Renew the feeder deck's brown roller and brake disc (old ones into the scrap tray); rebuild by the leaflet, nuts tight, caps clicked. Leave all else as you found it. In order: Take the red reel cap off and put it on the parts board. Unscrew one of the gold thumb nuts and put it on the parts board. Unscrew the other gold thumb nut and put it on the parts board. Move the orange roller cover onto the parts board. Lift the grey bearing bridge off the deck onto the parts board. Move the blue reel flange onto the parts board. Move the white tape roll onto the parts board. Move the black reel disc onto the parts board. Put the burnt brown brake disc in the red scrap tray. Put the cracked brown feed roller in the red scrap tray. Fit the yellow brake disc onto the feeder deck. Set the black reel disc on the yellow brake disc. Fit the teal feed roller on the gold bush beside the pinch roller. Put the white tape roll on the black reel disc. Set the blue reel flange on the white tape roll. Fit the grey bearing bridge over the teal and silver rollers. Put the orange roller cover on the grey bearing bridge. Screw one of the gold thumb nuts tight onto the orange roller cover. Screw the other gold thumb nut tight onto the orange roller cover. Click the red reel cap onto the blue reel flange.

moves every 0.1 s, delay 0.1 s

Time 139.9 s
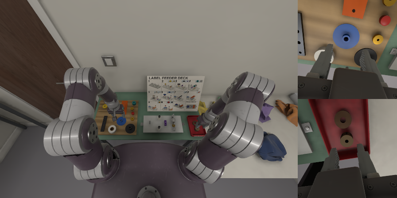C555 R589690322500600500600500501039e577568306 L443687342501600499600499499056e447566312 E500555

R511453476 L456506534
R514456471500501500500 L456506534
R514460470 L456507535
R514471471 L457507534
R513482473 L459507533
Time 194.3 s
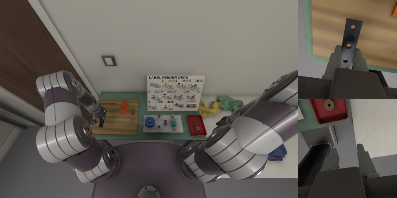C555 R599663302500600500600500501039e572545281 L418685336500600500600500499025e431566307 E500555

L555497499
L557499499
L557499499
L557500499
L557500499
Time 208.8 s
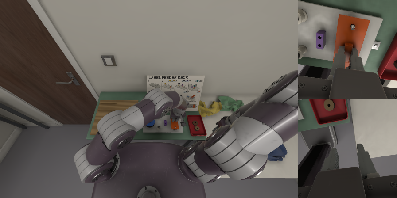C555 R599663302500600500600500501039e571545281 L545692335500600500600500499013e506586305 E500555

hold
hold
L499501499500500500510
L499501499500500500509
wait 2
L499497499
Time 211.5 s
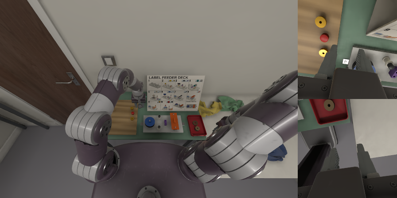C555 R599663302500600500600500501039e571545281 L479684361501600499600499499040e468572319 E500555

L462520514
L472524510
L482526506
L490522503
L496516501
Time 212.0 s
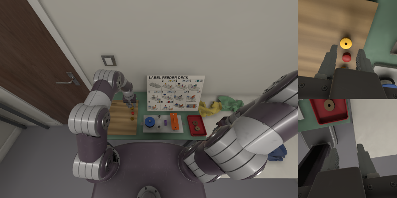C555 R599663302500600500600500501039e572545281 L465694367501600499600499499040e459581327 E500555

L499508500
hold
L499500499
hold
hold
hold
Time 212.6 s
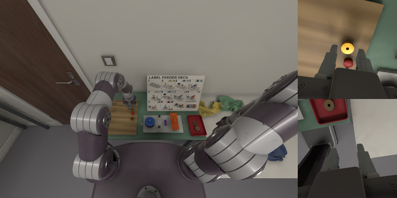C555 R599663302500600500600500501039e571545281 L463699367500600500600500499040e458585328 E500555

L500502499
L500505499
L499510500
L499513500
L499512499
L500508498
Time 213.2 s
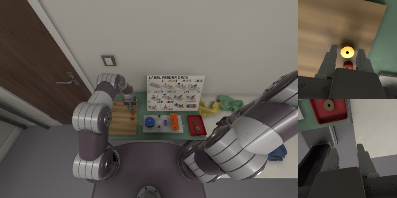C555 R599663302500600500600500501039e571545281 L463703368500600500600500499040e458588330 E500555

L500503499
hold
L499499499
L499499499500500500460
hold
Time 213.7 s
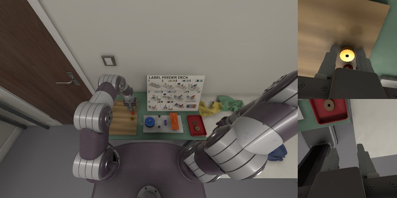C555 R599663302500600500600500501039e571545281 L463705367500600500600500499040e459590330 E500555

hold
hold
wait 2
L500493499
L500485499
L499474499
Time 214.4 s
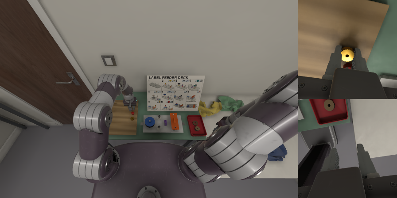C555 R599663302500600500600500501039e571545281 L464704367500600500600500499024e459589330 E500555

L500465499
L505461498500497500500
L513462496500493500500
L525471493500487500500
L537481491499481500500
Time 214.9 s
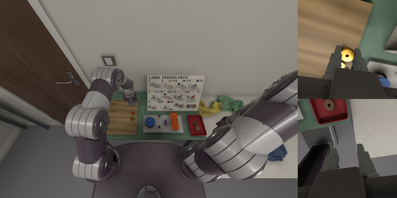C555 R599663302500600500600500501039e572545281 L466687367500600501600500504024e460575324 E500555

L547490489499473499500
L552496487500467499500
L554499486500462499500
L555499486500458499500
L555499486500457499500
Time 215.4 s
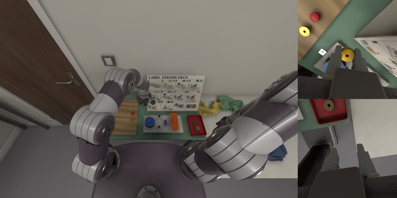C555 R599663302500600500600500501039e571545281 L493682360499600500580501560024e474572319 E500555

L554500486500457498500
L554500486500456498500
L555499486500457499500
L555499486500459499500
L554500486501463499500
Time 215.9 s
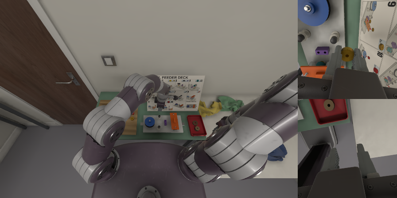C555 R599663302500600500600500501039e571545281 L519682354499600500521500598024e490577314 E500555

L549502487501470499500
L542505489500476499500
L530509492500483499500
L518512495500490499500
L508510497
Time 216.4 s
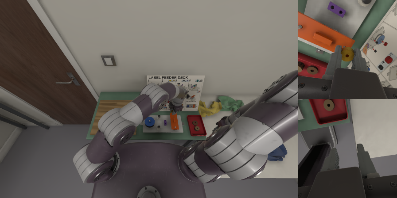C555 R598663302500600500600500501039e571545281 L544685348499600500468500595024e502586311 E500555

L502506499
L499503499
L499500499
hold
hold
hold
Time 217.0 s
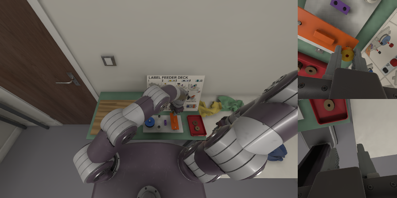C555 R599663302500600500600500501039e571545281 L545688348500600500467500594024e504589311 E500555

L499503499
L499506499
L499507499
L499507499
hold
hold
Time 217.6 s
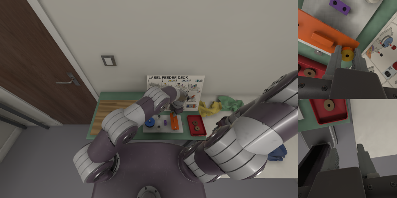C555 R599663302500600500600500501039e571545281 L545691347500600500467500594024e505591311 E500555

hold
L499500500501516499500
L499500500501534500500
L499500500500548500500
L499500500500556500500
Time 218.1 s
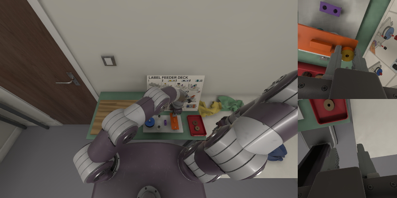C555 R599663302500600500600500501039e571545281 L545691348500600500499500600024e505591311 E500555

L499500500501560500500
L499500500501560500500
L499500500501560500500
L499500500501560500500
L499500500501561500500
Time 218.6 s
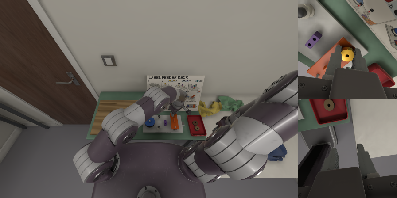C555 R599663302500600500600500501039e571545281 L545692348500600500588500547024e505591311 E500555

L499500500501561500500
L499500500501561500500
L499500500501560500500
L500500500501560500500
L500500500501560500500
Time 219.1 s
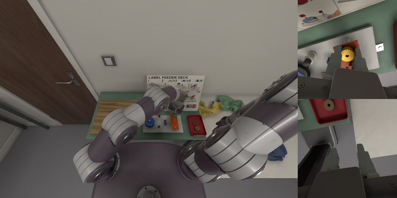C555 R599663302500600500600500501039e571545281 L545692348500600499581500441024e505591312 E500555

L500500500501560500500
L500500500501561500500
L500500500501561500500
L500500500501560500500
L500500500501561500500
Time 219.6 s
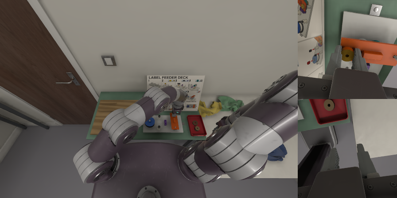C555 R599663302500600500600500501039e571545281 L545692348499600499483499401024e505592312 E500555

L500500500501560500500
L500500500501560500500
L500500499501560499500
L500500499501560500500
L500500499501559500500
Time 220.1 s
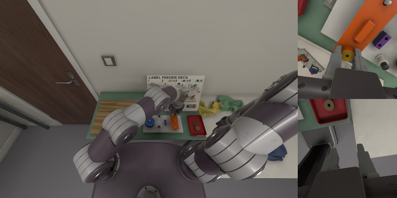C555 R599663302500600500600500501039e571545281 L545692348499600500404499472024e505592311 E500555

L499500499500552500500
L499500499500542500500
L499500499500524499500
L499500499500508500500
hold
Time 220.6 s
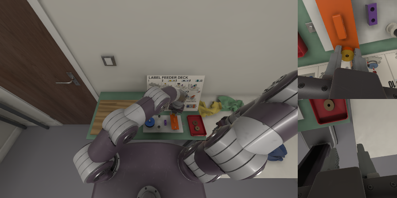C555 R599663302500600500600500501039e571545281 L545692348500600500409500542024e505591311 E500555

hold
L499500499500500500510
L499500499500500500508
hold
hold
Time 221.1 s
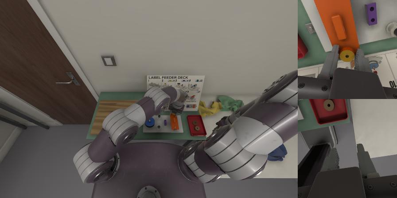C555 R599663302500600500600500501039e571545281 L545692348499600500410499543032e505592311 E500555

L499498499500497499500
L499498499500483499500
L499499499500467500500
L499499499500453500500
L499499499500444500500
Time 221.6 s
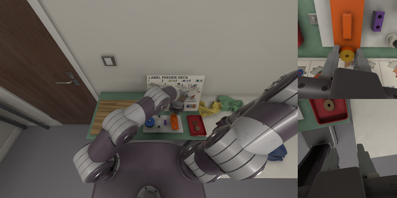C555 R599663302500600500600500501039e571545281 L545692348500600500401500511032e505591311 E500555

L499499499500441500500
L499499499500440500500
L499499499500440500500
L499499499500440500500
L499499499500440499500
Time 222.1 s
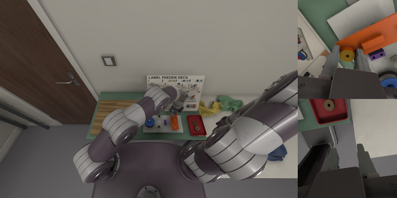C555 R599663302500600500600500501039e571545281 L545692348500600500445500416032e505591311 E500555

L499499499500440499500
L499499499500440500500
L499499499500440500500
L499499499500440499500
L499499499500440499500
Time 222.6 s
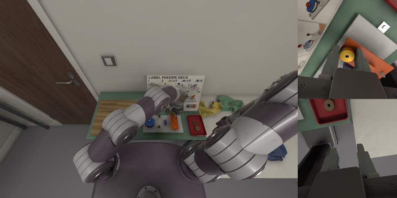C555 R599663302500600500600500501039e571545281 L545692348500600500551500414032e505591311 E500555

L499499499499440499500
L499499499499440499500
L499499500500440500500
L499499500500441500500
L500499499500441500500
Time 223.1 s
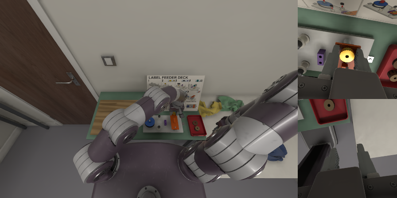C555 R599663302500600500600500501039e571545281 L545692348500600500600500508032e505591312 E500555

Re502500500 L499499499500440499500e499504498
L499499499500440499500
L499499499500440499500
L499499499500440500500
L499499499500442500500
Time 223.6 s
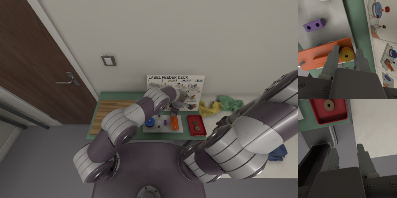C555 R599663302500600500600500501039e571545281 L545692348500600500537500593032e504592311 E500555

L499499499500449500500
L499499499500458499468
L499499499500475499500
hold
hold
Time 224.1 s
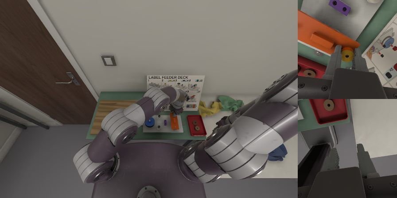C555 R599663302500600500600500501039e571545281 L545692348500600500466500594025e504592311 E500555

L499499500500503500500
L499499500501517500500
L499499500501533500500
L499499500500547500500
L499499500501556500500
